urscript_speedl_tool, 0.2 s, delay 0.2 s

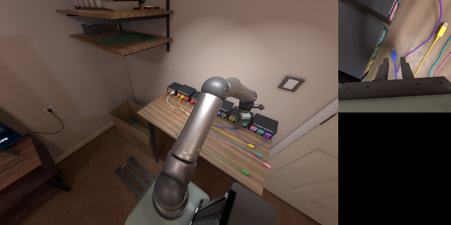R 496 608 520, 17 98 -2, -12 0 -99, 26. Base. Camera 684, 0 70 71, 100 0 0

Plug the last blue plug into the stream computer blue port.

speedl(in_tool([-0.017, -0.005, 0.114, 0.00, 0.00, -0.02]), a=5)
rq_move(195)
set_base([0.000, 0.000, 0.00])
